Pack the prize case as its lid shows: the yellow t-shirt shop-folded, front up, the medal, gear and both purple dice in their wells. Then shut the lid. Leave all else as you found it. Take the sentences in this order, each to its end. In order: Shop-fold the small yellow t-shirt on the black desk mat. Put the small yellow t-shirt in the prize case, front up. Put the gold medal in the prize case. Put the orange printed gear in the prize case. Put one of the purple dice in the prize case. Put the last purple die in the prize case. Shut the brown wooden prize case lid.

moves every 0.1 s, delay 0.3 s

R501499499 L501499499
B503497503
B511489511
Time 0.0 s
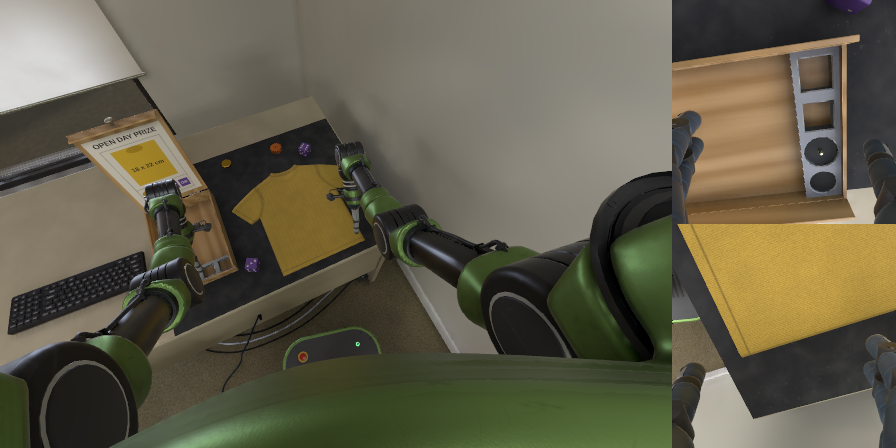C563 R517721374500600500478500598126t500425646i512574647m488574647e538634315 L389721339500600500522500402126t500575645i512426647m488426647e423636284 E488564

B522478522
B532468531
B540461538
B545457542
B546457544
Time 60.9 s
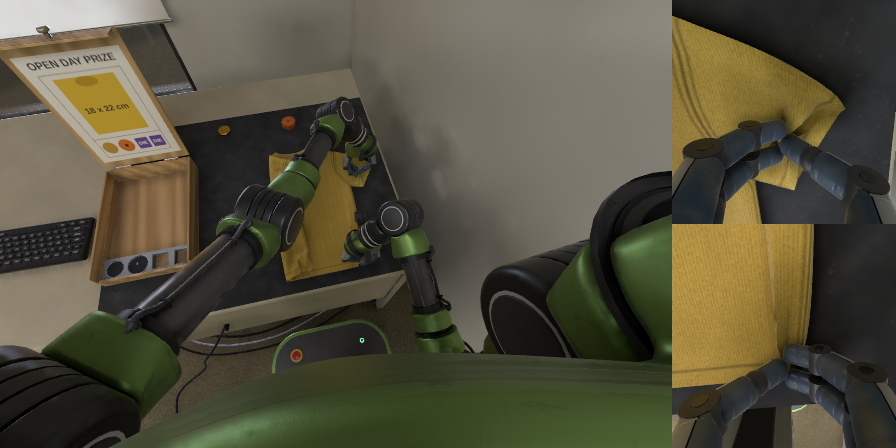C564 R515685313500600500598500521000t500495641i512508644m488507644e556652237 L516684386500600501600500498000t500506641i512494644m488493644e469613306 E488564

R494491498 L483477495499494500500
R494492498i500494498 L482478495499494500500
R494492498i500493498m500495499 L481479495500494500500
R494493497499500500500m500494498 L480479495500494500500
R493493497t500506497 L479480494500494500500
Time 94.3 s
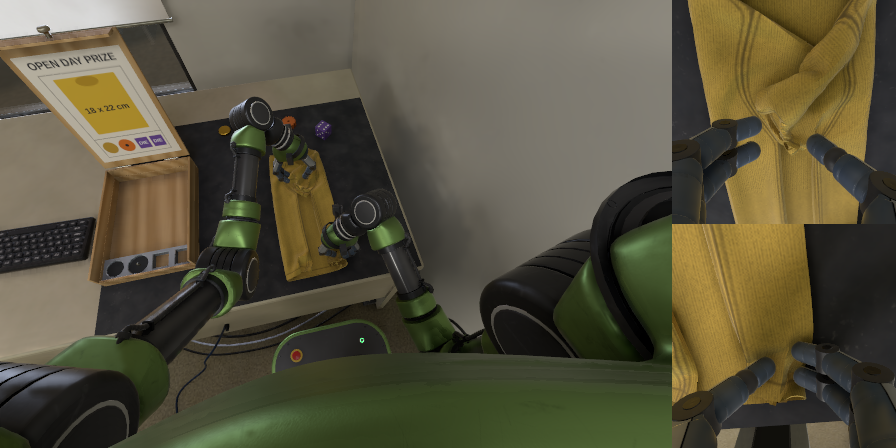C564 R501684317500600500598500521013t500484645i512515647m488515646e555653247 L469671373500600500600500507036t500527646i512474647m488474646e446636288 E488564

L499490501
hold
hold
hold
hold
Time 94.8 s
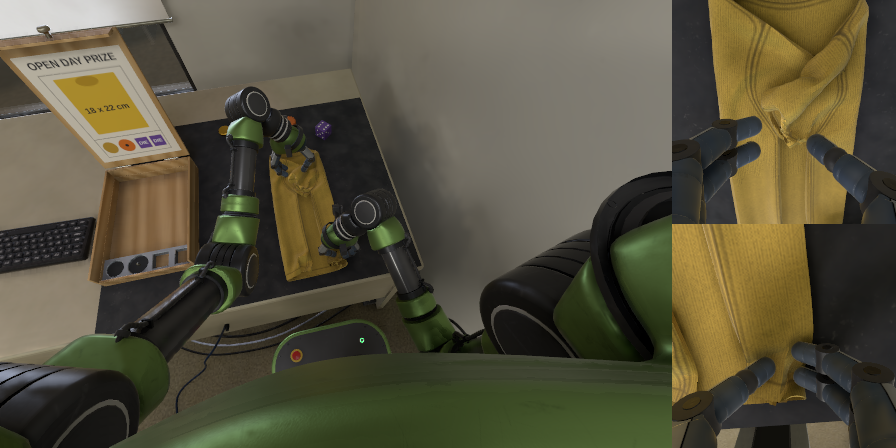C564 R501684317500600501598500521013t500484645i512515647m488515646e555653247 L469666374500600500599500512036t500527646i512474647m488474646e446635290 E488564

L501501500500501500500t500496500i500504500m500504500
L501503501500502500500t500495500i500505500m500505500
Rt500501501 L502505503500504500500t500495500i500505500
L502507505500505500500t500496500i500505500m500505500
L503508506501507500500t500497499i500503499m500502499
L503510507501508500500t500498500i500502500m500502500
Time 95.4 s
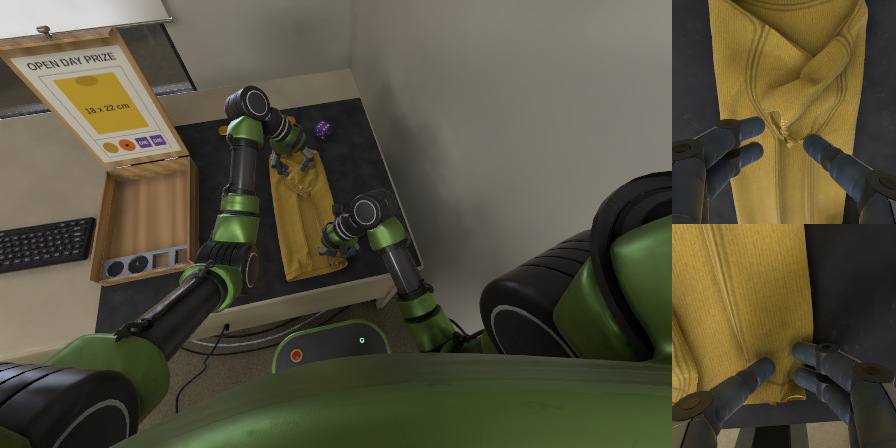C564 R501684317500600501598500521013t500484645i512515647m488515646e555653247 L469666375500600499599500512029t500524646i512477647m488477646e446635290 E488564

L503511507501508500500t500496499i500503499m500502499
Rt500500499 L502511507500508500500t500500501i500501500m500501500
L501511506500509500500t500497500i500502500m500502500
L501510505500509500500t500501501i500499501m500500501
L500510504500509500500t500501500
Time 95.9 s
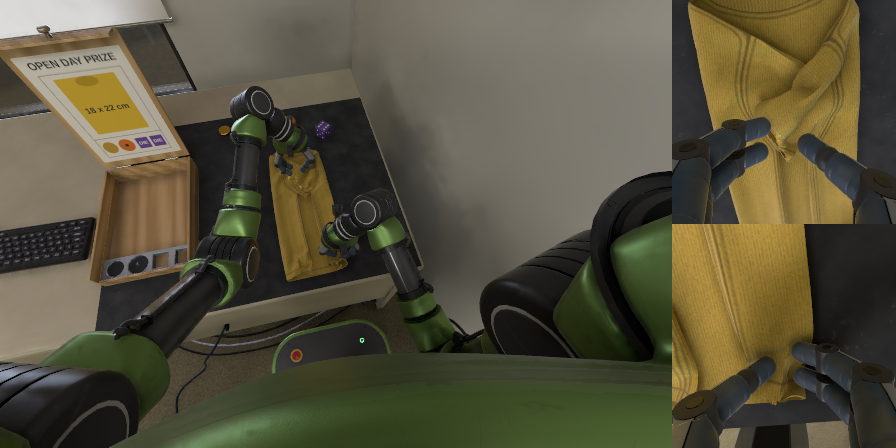C564 R501684317500600501598500521013t500485646i512515647m488515646e555653247 L470670377500600500600500503021t500519645i512481646m488481646e446633293 E488564

L500509504501508500500i500499500
L500509503501506500500
L499509502501505500500
L498509501500504500500
L497509501500504500500
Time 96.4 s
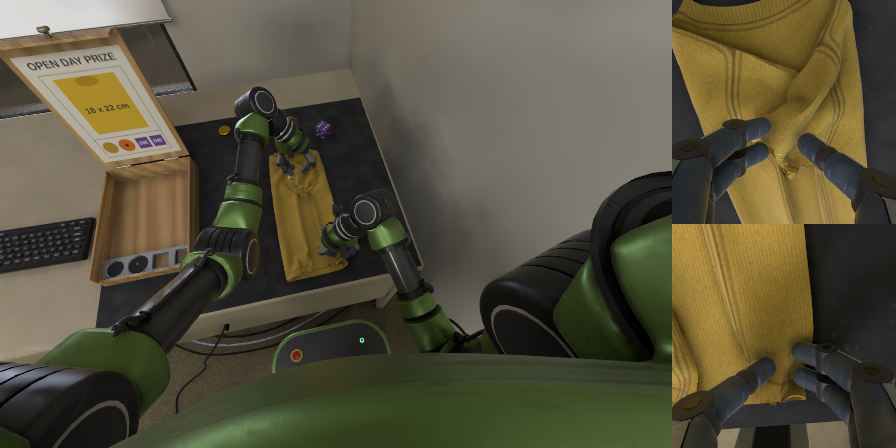C564 R501684317500600501598500521013t500485645i512515647m488515646e555653247 L470674380500600500600500491022t500520646i512481647m488481647e447630296 E488564

L496508501
L496508501500503500500
L496506501500503500500
L496505501500503500500
L495504501
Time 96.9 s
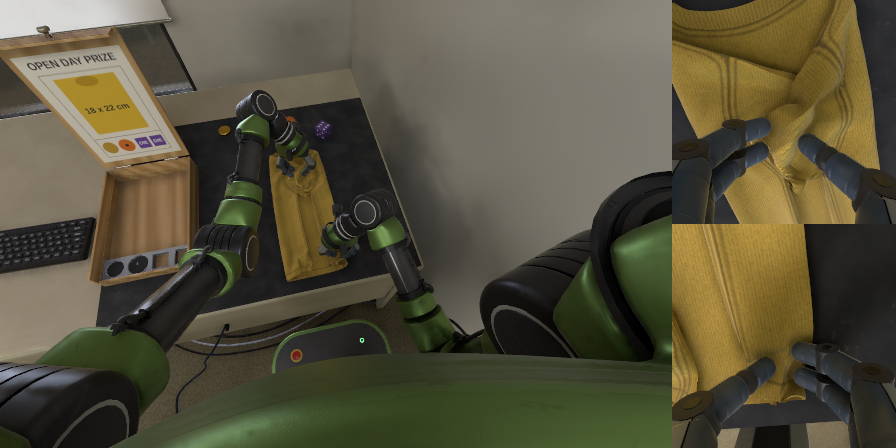C564 R501684317500600501598500521013t500485645i512515647m488515646e555653247 L469677381500600500599500486022t500520646i512481646m488481647e446629297 E488564

L495503501
Rt500499500 L495503501
L495502501
L494502502
L494502502
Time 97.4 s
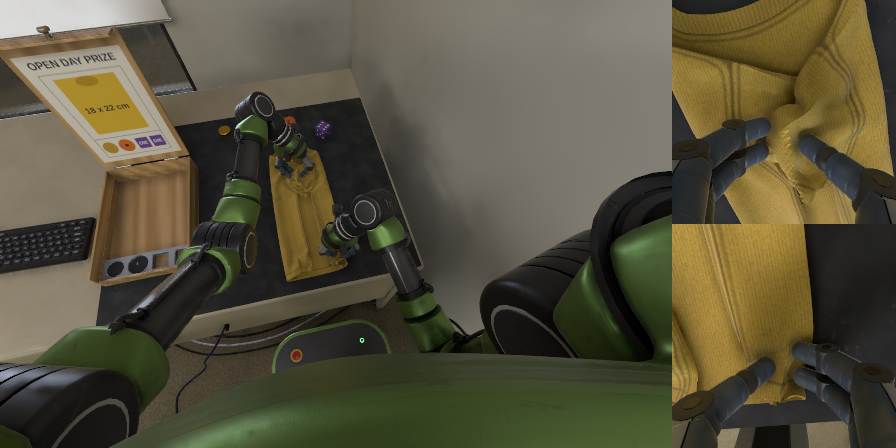C564 R501684317500600501598500521013t500484645i512515647m488515646e555653247 L467680381500600500599500483022t500520646i512481646m488481647e446628298 E488564

L493502502
L493501502
L493501503
Rt500500501 L493501503
L493501503
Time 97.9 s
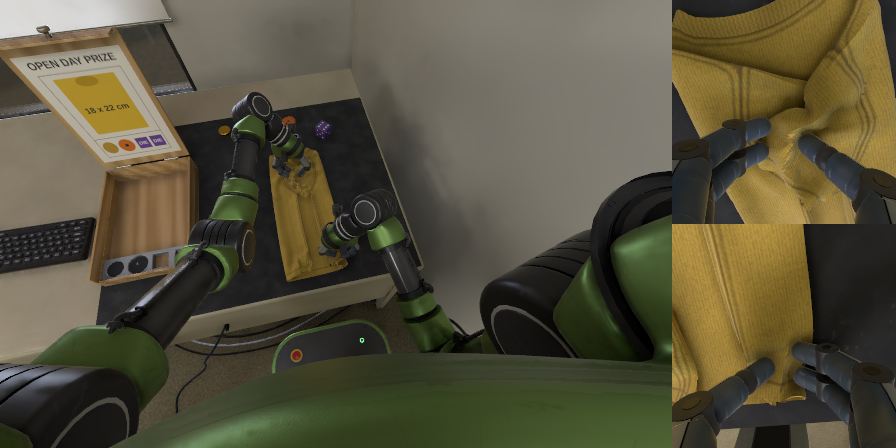C564 R501684317500600501598500521014t500484645i512515647m488515646e555653247 L465681382500600500599500483022t500520646i512481646m488481647e445627299 E488564

L493500503
L493500502
L494500502
L495500501
Rt500500499 L496499501
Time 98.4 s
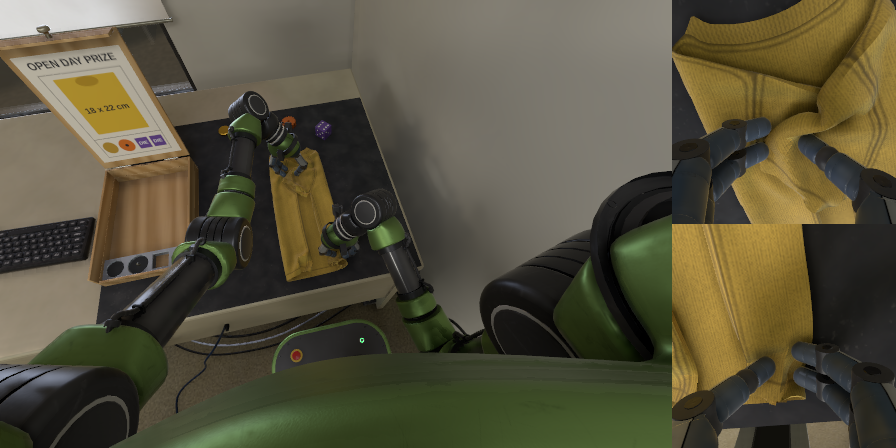C564 R501684317500600501598500521013t500484646i512515647m488515646e555653247 L462681384500600500599500483022t500520646i512481646m488481647e443626300 E488564

hold
L498499500
hold
hold
hold
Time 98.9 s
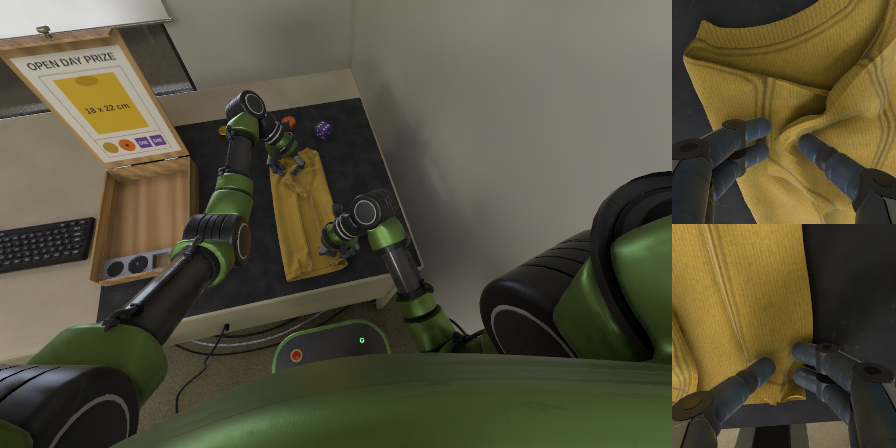C564 R501684317500600500598500521013t500484645i512515647m488515646e555653247 L461681384500600500599500483022t500520646i512481646m488481647e443625301 E488564

R500499499 L500496499
R501498499 L500493499
R501496499 L499489499500499501500
R501494499501500500500t500500501 L498486498500498501500
R500492499 L498483498500497500500
R500491499501500501500 L498481497500497500500
R500490498501500501500 L498480497500497500500
